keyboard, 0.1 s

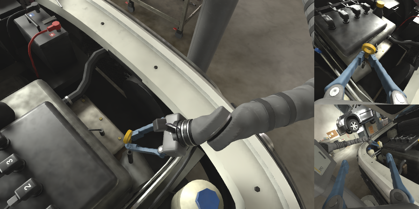R -109 342 874, 32 12 -94, -93 22 -29, 124. L -26 573 199, -77 63 8, 11 0 99, 13. Camera 1481, 7 87 49, 100 -7 0

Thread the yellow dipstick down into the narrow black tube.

L> f13 x13
